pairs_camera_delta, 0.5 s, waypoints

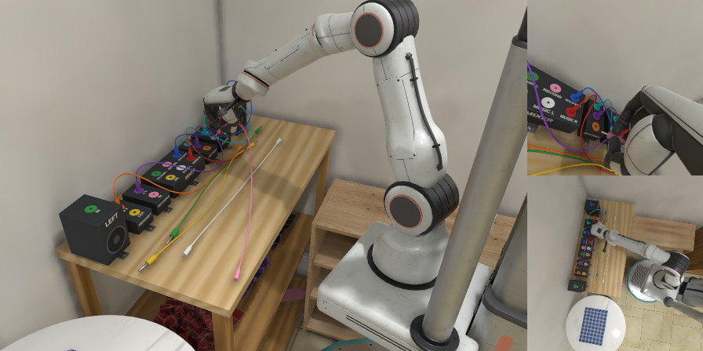R -133 -144 1382, -1 66 75, -73 -52 45, 0, tips 24 53 154, 26 78 156, 9 64 89, -14 61 79, -31 59 72. Base. Camera 1620, 1 -84 -55

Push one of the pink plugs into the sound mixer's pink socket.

position x=-64 y=+1 z=-19 rotation rx=+19.1 ry=-23.2 rz=-17.9 thumb thumb_x=+4 thumb_y=+19 thumb_z=-10 index index_x=+4 index_y=-18 index_z=-11 middle middle_x=+0 middle_y=+0 middle_z=+0 ring ring_x=+0 ring_y=+0 ring_z=+0 little little_x=+1 little_y=+0 little_z=+1 | base forward=+0 left=+0 turn_left=+0.0
